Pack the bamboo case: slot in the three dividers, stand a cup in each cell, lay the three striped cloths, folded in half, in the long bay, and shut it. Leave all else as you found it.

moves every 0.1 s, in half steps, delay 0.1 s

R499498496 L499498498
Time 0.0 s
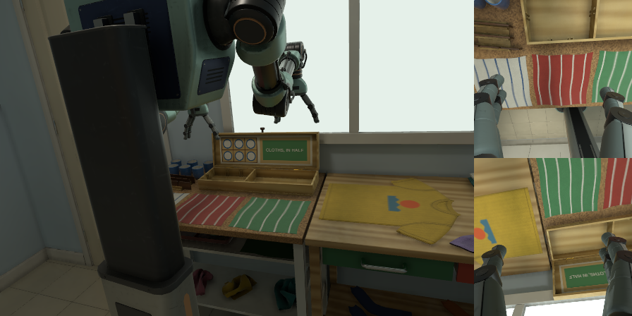C518 R548568553500600500411500545126t500425646i512574647m488574647e521537483 L454583588500600500589500455126t500575645i512426647m488426647e421551520

B500504496
B500514484
B500528469
B500542455
R489496504 B501551446
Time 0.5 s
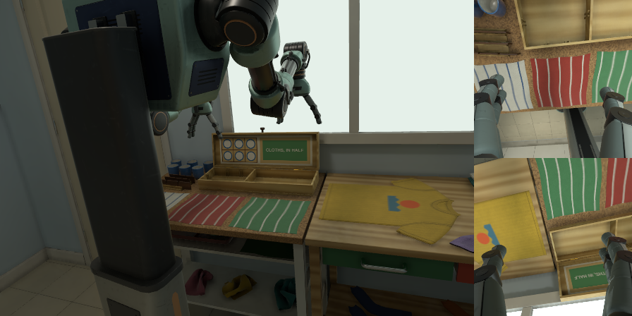C518 R549568549500600500415500553126t500425646i512574647m488574647e515537482 L459583591499600500585501447126t500575645i512426647m488426647e419551527

B502559437
B502561434
B502559435
B502556438
B501548447
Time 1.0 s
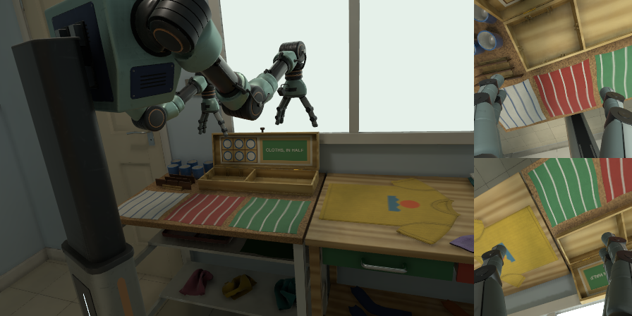C518 R545568540500600500430500571126t500425646i512574647m488574647e498536482 L468583603500600500570500429126t500575645i512426647m488426647e416551549

L504496492 B501538457
B501524472
B500511487
hold
hold
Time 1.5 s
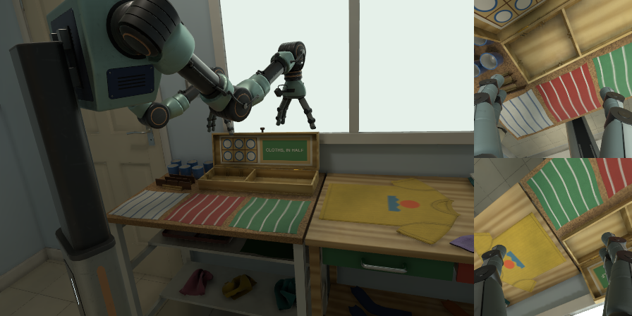C518 R545568537500600500437500578126t500425646i512574647m488574647e492537483 L474583606500600500563500422126t500575645i512426647m488426647e416551557

hold
hold
hold
hold
hold
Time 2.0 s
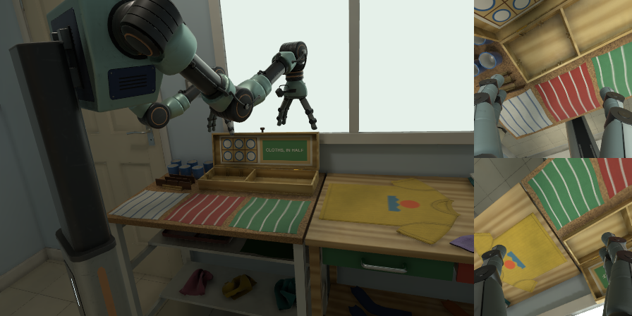C518 R545568536500600500437500577126t500425646i512574647m488574647e492537483 L474583605500600500563500422126t500575645i512426647m488426647e416551557

hold
hold
R499500496 L499500496
R497508497e504508500 L499508498e503508501
R497522499e504522500 L497522499e503522503
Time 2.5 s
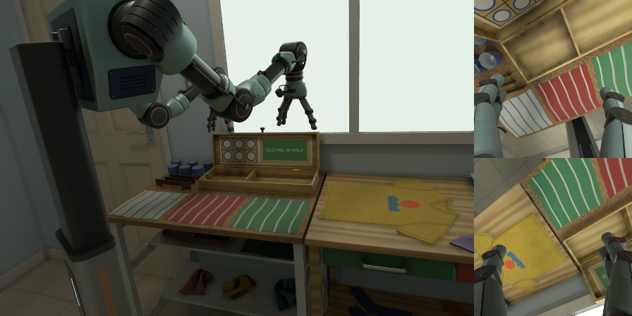C518 R545569536500600500437500578126t500425646i512574647m488574647e492538483 L474584605500600500563500422126t500575645i512426647m488426647e416552557

R499536498e504534500 L497534499e503534501
R499546498e504540499 L499546498e502540499
R499548498e502540499 L499548498e502540499
R499546496e502540499 L499546496e502540499
R499542496e504540500 L499540496e503540501
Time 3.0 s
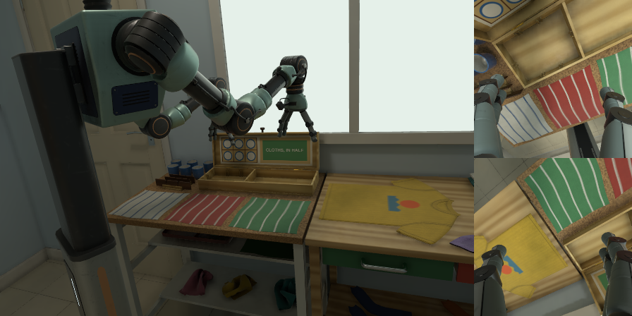C518 R545582536500600500437500578126t500425646i512574647m488574647e492549482 L474597605500600500563500422126t500575645i512426647m488426647e416563556

R499536496e504538500 L499536498e505538502
R499534496e504536500 L499534498e503536503
R499536498e504536500 L499536498e503536503
R497540499e503538501 L499538498e503538501
R497536499e503536501 L499536498e503538503
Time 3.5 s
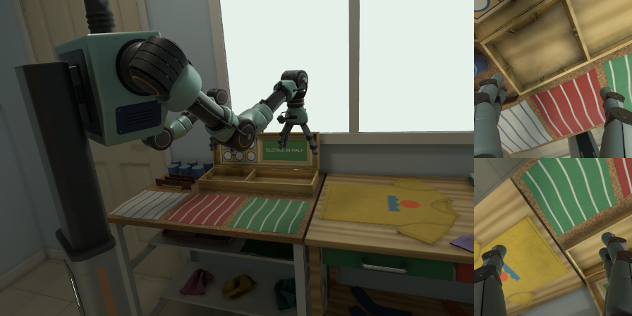C518 R545593536500600500437500578126t500425646i512574647m488574647e492560482 L474608605500600500563500422126t500575645i512426647m488426647e416574556

R499538496e504538500 L499538498e503540501
R499536496e504538500 L497536497e503538503
R499528498e505534502 L499526496e503536503
R497514499e506520504 L499514498e506522504
L499502498
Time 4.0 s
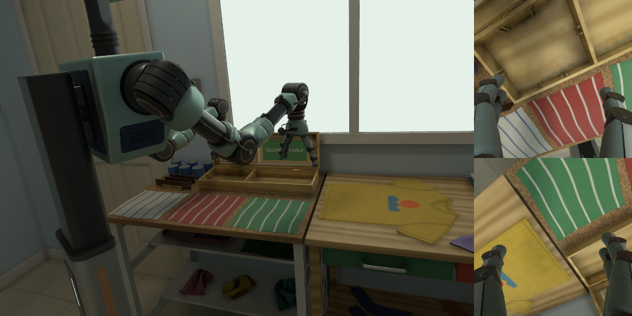C518 R545601536500600500437500578126t500425646i512574647m488574647e492570483 L474616605500600500563500422126t500575645i512426647m488426647e416584557

hold
R499498496
hold
hold
L494500500500502500500t500492500i500509500m500509500
L485500501500506500500t500488500i500512500m500512500
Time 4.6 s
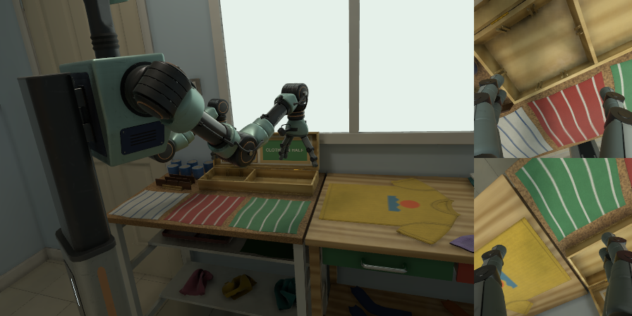C518 R545601536500600500437500577126t500425646i512574647m488574647e492570483 L474616605500600500563500422126t500575645i512426647m488426647e416584557

L478500504500512500500t500488500i500511500m500511500
L474500505502514499500t500491499i500511499m500511499
L484500502t500493500i500511500m500511500
L493500498500502500500t500494500i500511500m500511500
Lt500494500i500512500m500512500
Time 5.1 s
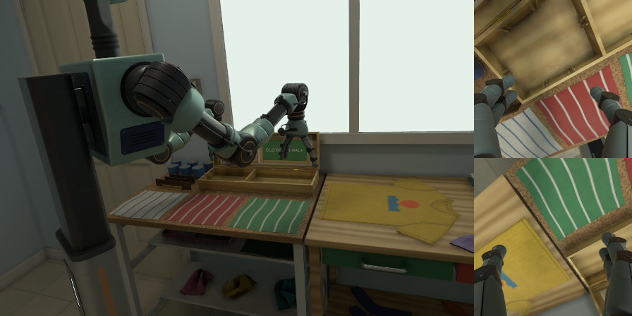C518 R545601536500600500437500578126t500425646i512574647m488574647e492570483 L469617606500600500557500418097t500559646i512445647m488445647e412585558

Lt500493500i500512500m500512500
Lt500493500i500512500m500512500
Lt500492500i500512500m500512500
Lt500492500i500512500m500512500
Lt500491500i500512500m500512500
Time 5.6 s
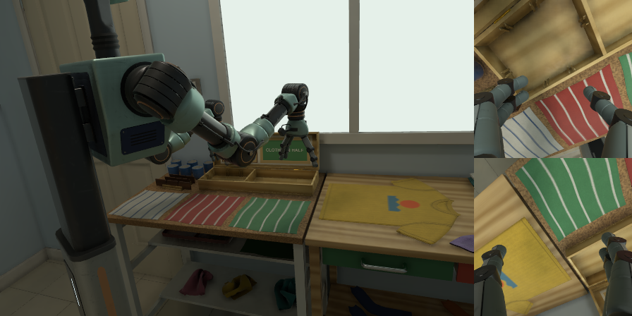C518 R545601536500600500437500578126t500425646i512574647m488574647e492570483 L469617606500600500556500417071t500549646i512462647m488462647e412585558

Lt500491500i500512500m500512500
Lt500491500i500512500m500512500
Lt500489500i500511500m500511500
Lt500488500i500505500m500505500
Lt500488500i500504500m500504500
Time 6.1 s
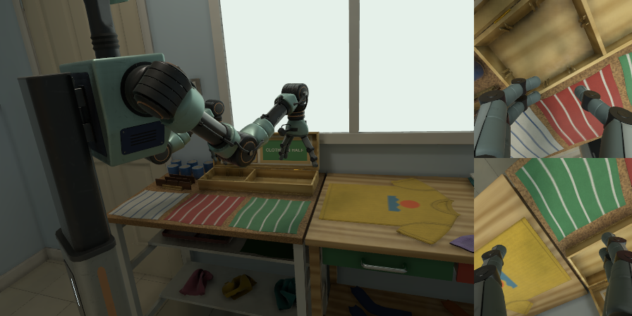C518 R545601536500600500437500578126t500425646i512574647m488574647e492570483 L469617606500600500557500417041t500535646i512478647m488478647e412585558

Lt500487500
Lt500497499i500504499m500504499
Lt500490496i500510497m500510497
Lt500497499i500501499m500501499
L489502500500506500500t500490498i500505499m500505499
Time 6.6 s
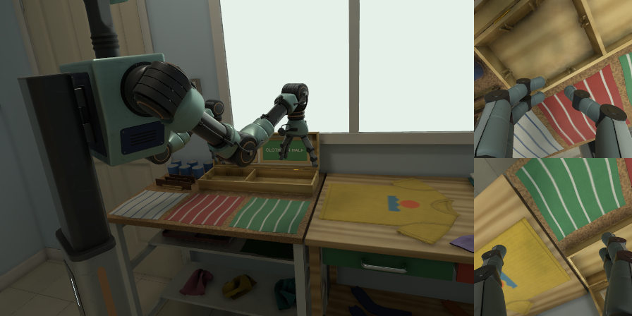C518 R545601536500600500437500578126t500425646i512574647m488574647e492570483 L469617606500600500556500417020t500522644i512485645m488485645e412585558

L480508503500512500500t500502502i500495502m500495502
L467516508500516500500t500500501i500499501m500499501
L453524511500522500500t500503502i500496501m500496501
L445526514500528500500
L442524515500530500500
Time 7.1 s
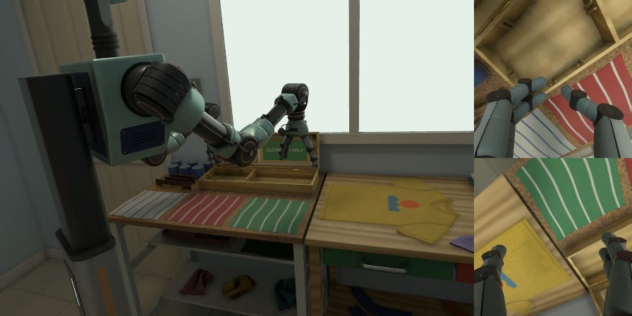C518 R545601536500600500437500578126t500425646i512574647m488574647e492570483 L461621609500600500543500410021t500520645i512483646m488483646e402588560

L441520513500530500500
L440514511500530500500
L440508511500530500500
L441506513500530500500
L441506513500530500500
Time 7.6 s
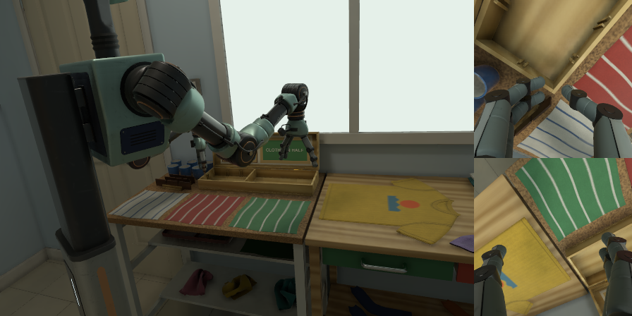C518 R545601536500600500437500578126t500425646i512574647m488574647e492570483 L445626613500600500516500401022t500520646i512481646m488481646e384588564

L440506511500530500500
L440506511500530500500
L440506511500528500500
L438506512500530500500
L442506511500530500500
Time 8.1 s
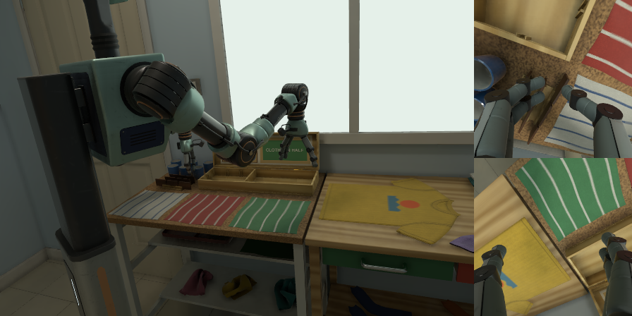C518 R545601536500600500437500578126t500425646i512574647m488574647e492570483 L429628617500600500488500401022t500520646i512481646m488481646e365582569

L440506511500530500500
L442506511500528500500
L444506510500528500500
L446506509500526500500
L458504507500520500500
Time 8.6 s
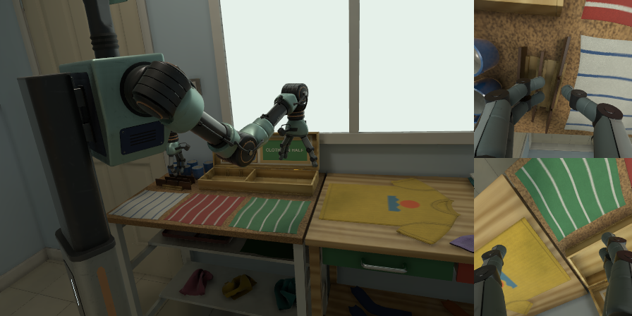C518 R545601536500600500437500578126t500425646i512574647m488574647e492569483 L413631620500600500461500408022t500520646i512481646m488481646e347571573

L472500504500514500500
L485498501500508500500
hold
hold
Lt500496500i500503500m500503500
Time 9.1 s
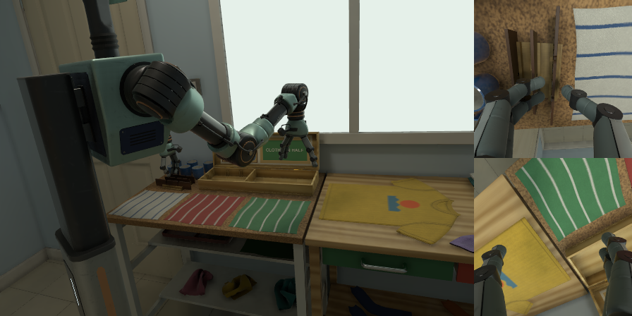C518 R545601536500600500437500578126t500425646i512574647m488574647e492569483 L408631622500600500452500412022t500520646i512481646m488481646e344567574

L499500496t500496499i500502500m500502500
L499504496t500489496i500508498m500508498
L499508496t500498500i500501500m500501500
L499508498t500491497i500507498m500507498
L499508498t500503502i500500501m500500501
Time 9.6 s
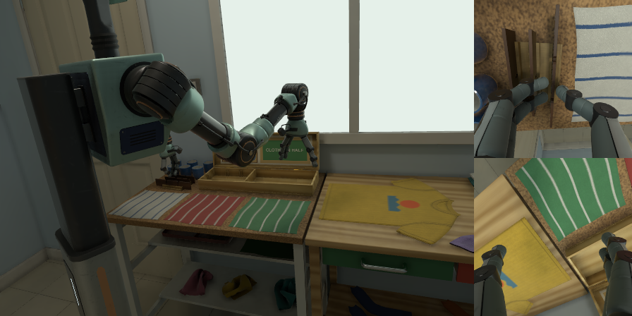C518 R545601536500600500437500578126t500425646i512574647m488574647e492569483 L408633622500600500452500412010t500513644i512486646m488486646e344568573

L499508498t500497499i500504499m500504499
L499510496t500505502i500498501m500498501
L499508496
L499508498
L499508498
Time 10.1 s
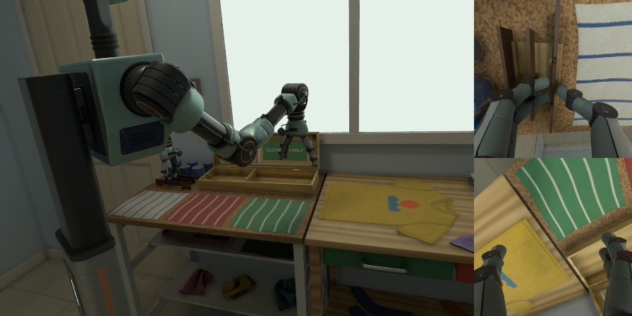C518 R545601536500600500437500578126t500425646i512574647m488574647e492569483 L407637622500600500452500412012t500515645i512486646m488486646e345570572

L500508496
L500510496
L499510498
L499508498
L499508496
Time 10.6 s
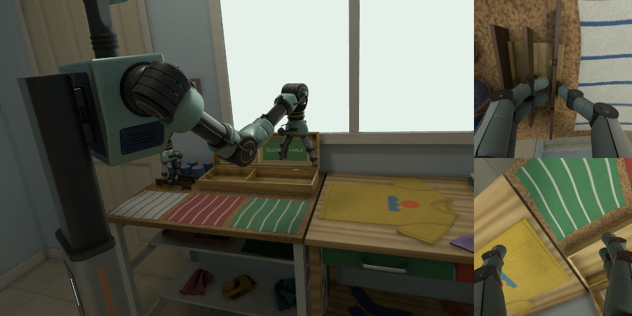C518 R545601536500600500437500578126t500425646i512574647m488574647e492569483 L408640622500600500452500412013t500516645i512486646m488486646e347572570

L499508496
L499506498
L499504498
hold
hold
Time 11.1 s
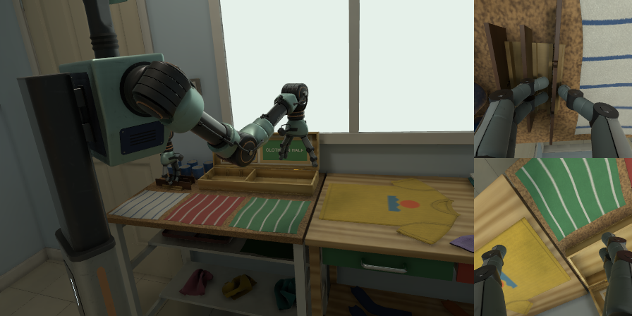C518 R545601536500600500437500578126t500425646i512574647m488574647e492569483 L408642621500600500452500412013t500516645i512486646m488486646e347573570

hold
Lt500495500i500504500m500504500
hold
Lt500495500i500504500
Lt500495500i500504500m500504500
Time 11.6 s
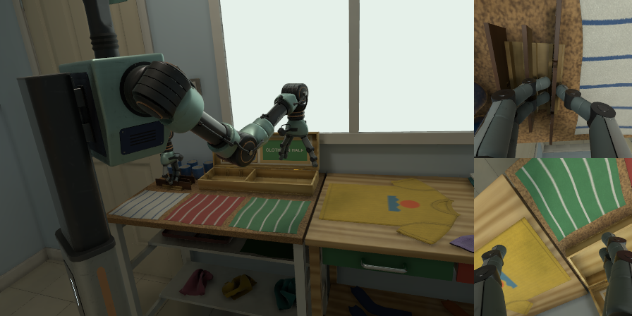C518 R545601536500600500437500578126t500425646i512574647m488574647e492569483 L408642621500600500452500412005t500511645i512490646m488490646e347573570

Lt500495500i500504500m500504500
Lt500500499i500504500
Lt500495497i500503498m500503498
Lt500485492i500510495m500510495
Lt500476487i500516492m500515492
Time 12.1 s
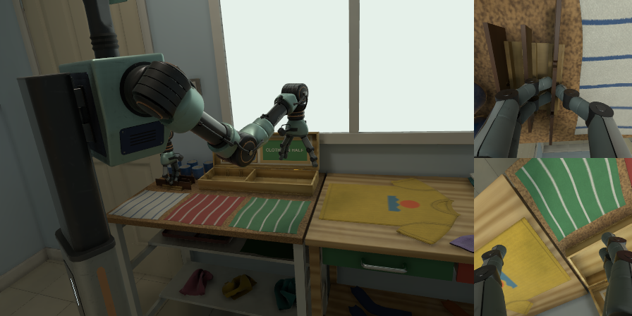C518 R545601536500600500437500578126t500425646i512574647m488574647e492569483 L407642621500600500452500412001t500509645i512492646m488492646e347574570

Lt500476486i500517491m500517491
Lt500477487i500518491
hold
hold
hold
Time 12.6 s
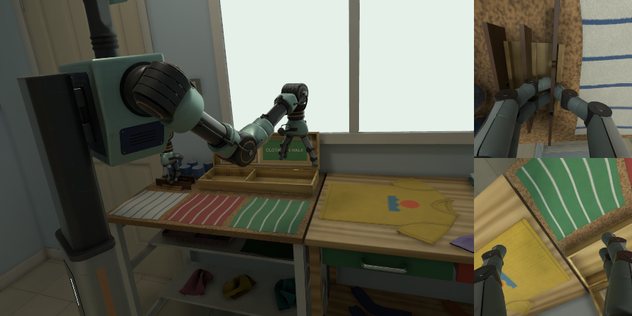C518 R545601536500600500437500577126t500425646i512574647m488574647e492569483 L407642621500600500452500412000t500508644i512492646m488492646e347574570

hold
hold
hold
L499486498
L501472497
L500458496
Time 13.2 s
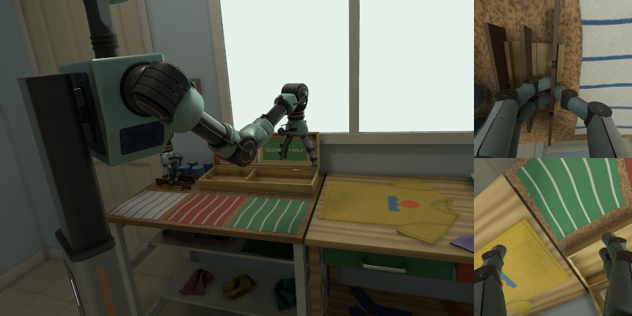C518 R545601536500600500437500578126t500425646i512574647m488574647e492569483 L408640622500600500452500412000t500508644i512492646m488492646e347572571

L502448495
L509446497
L519450495
L534464494500498500500
L547480495500496500500
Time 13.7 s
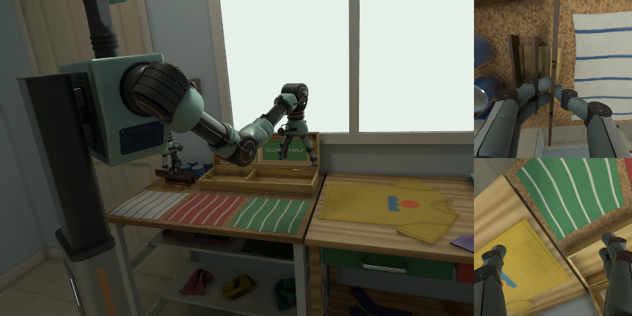C518 R545601536500600500437500578126t500425646i512574647m488574647e492569483 L411628621500600500452500412000t500508644i512492646m488492646e347569574

L560490495500496500500
L562494494500496500500
L564496494
L564496494500496500500
L564496495
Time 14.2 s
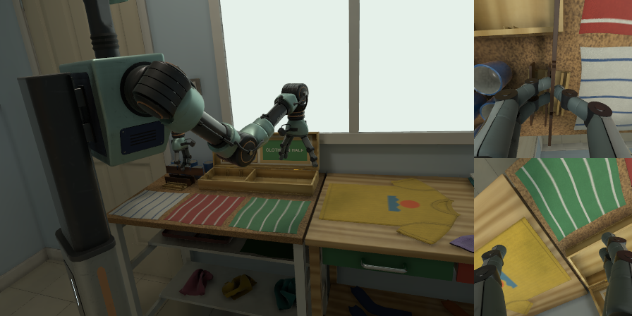C518 R545601536500600500437500578126t500425646i512574647m488574647e492570483 L427626620500600499455500410000t500508644i512492646m488492646e368582571

L563498496502496499500
L564498494
L562496494501496502500
L563496496
L563496496502496499500t500479488m500518491
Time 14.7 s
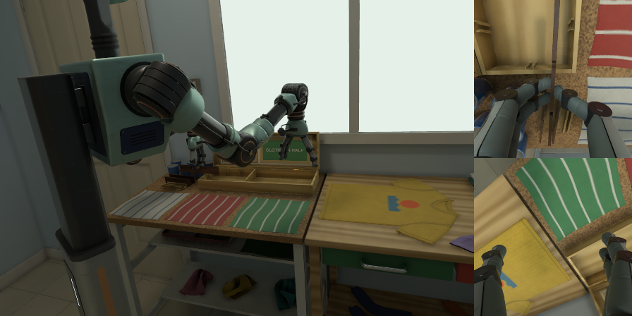C518 R545601536500600500437500578126t500425646i512574647m488574647e492570483 L445626620500600499459499409000t500508644i512492646m488492646e389585567

L564496494
L562498494500496500500
L560500495500496500500
L563500496502496499500
L561504497
